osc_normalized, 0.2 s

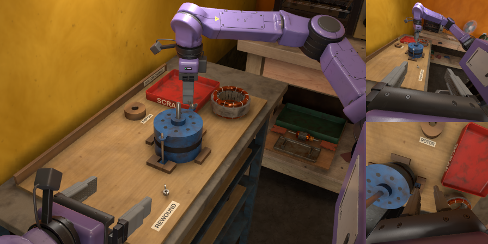R 547 -335 114, -1 0 -100, 32 -95 0, 34. L 490 159 221, -11 -95 -28, -99 11 3, 94. Camera 243 531 682, 28 -76 -58, -93 -36 2

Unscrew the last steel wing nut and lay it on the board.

[0.015, 0.073, -0.003, 0.000, 0.000, 0.000, 0.27, 0.000, -0.001, 0.000, 0.000, 0.000, 0.000, -1.00]
